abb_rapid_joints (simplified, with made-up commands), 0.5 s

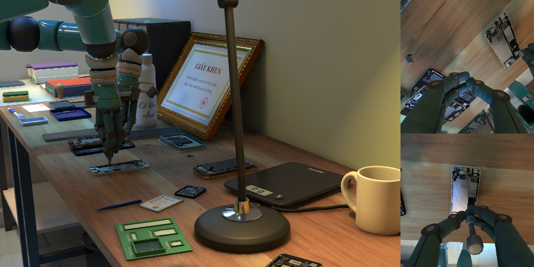R joints 129 49 -110 97 106 -62 152, 516 -83 59, 1 0 -100, 11 -99 0, 4, tips 0 -10 145, 12 9 146, -12 13 146. L joints 108 31 -73 51 -78 94 -95, 580 46 54, -29 -12 -95, -70 -65 29, 0, tips 0 6 145, 12 -4 146, -12 -3 146. Torso joints 382. Base. Camera 172 -1256 391, 43 87 -25, 90 -45 -2
T_ROB_R: MoveAbsJ [129.5,48.8,-109.6,97.2,105.8,-62.0,151.9], v10, fine, tool0;
T_ROB_R: g_MoveTo 3.6;
T_ROB_R: Set_thumb [0.0,-9.7,145.1];
T_ROB_R: Set_index [11.5,9.1,145.7];
T_ROB_R: Set_middle [-11.5,13.0,145.5];
T_ROB_L: MoveAbsJ [107.7,31.2,-73.2,50.8,-77.8,93.8,-95.2], v10, fine, tool0;
T_ROB_L: g_MoveTo 0.0;
T_ROB_L: Set_thumb [0.0,5.7,145.1];
T_ROB_L: Set_index [11.5,-3.9,146.2];
T_ROB_L: Set_middle [-11.5,-3.2,146.3];
Set_torso [381.9];
Set_base [0.0,0.0,0.0];

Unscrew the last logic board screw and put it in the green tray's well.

T_ROB_R: MoveAbsJ [129.2,48.7,-109.7,97.2,105.6,-61.8,151.9], v10, fine, tool0;
T_ROB_R: g_MoveTo 0.0;
T_ROB_R: Set_thumb [0.0,9.5,135.1];
T_ROB_R: Set_index [11.5,0.7,141.7];
T_ROB_R: Set_middle [-11.5,-8.2,135.4];
T_ROB_L: MoveAbsJ [107.7,31.1,-73.2,50.7,-77.8,93.8,-95.2], v10, fine, tool0;
T_ROB_L: Set_thumb [0.0,3.9,144.4];
T_ROB_L: Set_index [11.5,-2.4,145.4];
T_ROB_L: Set_middle [-11.5,-1.6,145.9];
Set_base [0.2,0.0,0.0];
